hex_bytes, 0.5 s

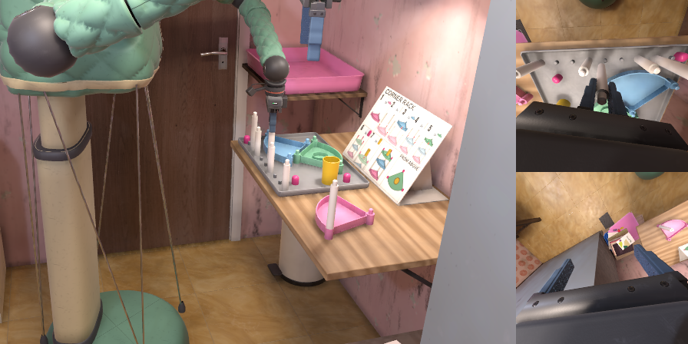R 103 248 1073, 0 100 0, -3 0 100, 110. L 88 757 2006, 0 100 0, -4 0 100, 21. Base. Camera 1712, 2 42 91, 100 -5 0

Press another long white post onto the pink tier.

7EC7F280F8008008000003DA44F61F7F9807800FF3800800800
